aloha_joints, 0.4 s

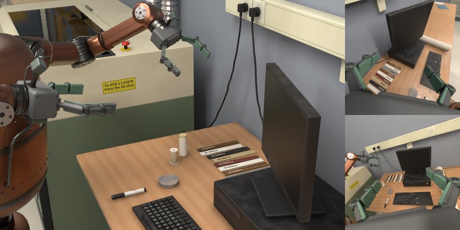R joints 34 58 4 130 -91 58 2, 473 -103 562, 54 81 -25, 83 -56 -2, 138. L joints -6 71 36 102 -86 67 -35, 534 508 450, 77 -28 -58, -47 -86 -21, 138. Torso joints 420. Camera 983 -1059 994, -29 86 -41, 95 31 -3
[-0.113, 1.240, 0.625, 1.781, -1.497, 1.166, -0.614, 1.00, 0.585, 1.011, 0.069, 2.265, -1.581, 1.013, 0.039, 1.00, 0.420]

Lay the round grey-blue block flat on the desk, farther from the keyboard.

[-0.131, 1.175, 0.557, 1.781, -1.542, 1.116, -0.661, 1.00, 0.584, 1.013, 0.045, 2.246, -1.580, 1.001, 0.027, 1.00, 0.464]
